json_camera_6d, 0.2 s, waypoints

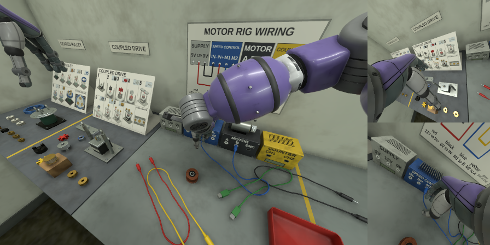R 61 75 485, 0 81 59, 46 -53 72, 28, tips 15 25 124, 24 69 125, 6 69 125, -10 40 66. L -327 -117 294, 0 80 59, 18 58 -79, 96, tips 15 12 123, 21 -106 124, 4 -106 125, -13 -107 122. Base. Camera 444, 0 -80 -59
{"right": {"position": [0.061, 0.075, 0.485], "rotation": [-0.889, -0.272, 0.369, 0.458, -0.526, 0.716], "gripper": 0.028, "thumb": [0.015, 0.025, 0.124], "index": [0.024, 0.069, 0.125], "middle": [0.006, 0.069, 0.125], "ring": [-0.010, 0.040, 0.066]}, "left": {"position": [-0.327, -0.117, 0.294], "rotation": [0.984, -0.110, 0.142, 0.180, 0.585, -0.791], "gripper": 0.096, "thumb": [0.015, 0.012, 0.123], "index": [0.021, -0.106, 0.124], "middle": [0.004, -0.106, 0.125], "ring": [-0.013, -0.107, 0.122]}, "base": [0.000, 0.000, 0.000]}

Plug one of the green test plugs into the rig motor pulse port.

{"right": {"position": [0.057, 0.082, 0.477], "rotation": [-0.972, -0.139, 0.188, 0.234, -0.577, 0.783], "gripper": 0.028, "thumb": [0.015, 0.025, 0.124], "index": [0.024, 0.068, 0.125], "middle": [0.006, 0.068, 0.125], "ring": [-0.010, 0.040, 0.065]}, "left": {"position": [-0.327, -0.117, 0.294], "rotation": [0.984, -0.110, 0.142, 0.180, 0.585, -0.791], "gripper": 0.096, "thumb": [0.015, 0.012, 0.123], "index": [0.021, -0.106, 0.124], "middle": [0.004, -0.106, 0.125], "ring": [-0.013, -0.107, 0.122]}, "base": [0.000, 0.000, 0.000]}
